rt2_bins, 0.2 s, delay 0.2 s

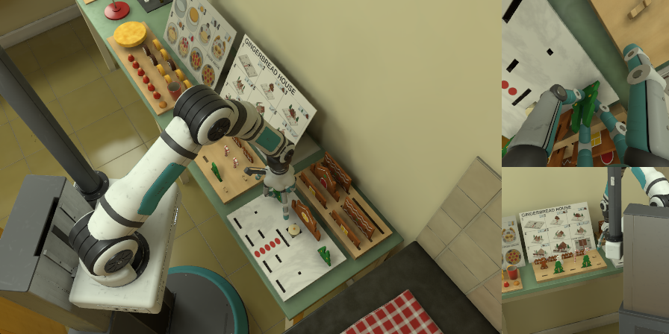R 422 361 56, 0 -7 -100, 82 58 -4, 8, tips 0 -15 145, 90 -29 145, 8 7 147, -7 8 146, -89 -29 145. Base. Camera 463 -302 1370, -9 50 -86, 99 9 -6

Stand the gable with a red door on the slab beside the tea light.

0 128 128 128 128 128 128 232 128 129 129 134 126 124 129 129 128 128 128 128 122 126 124 128 128 128
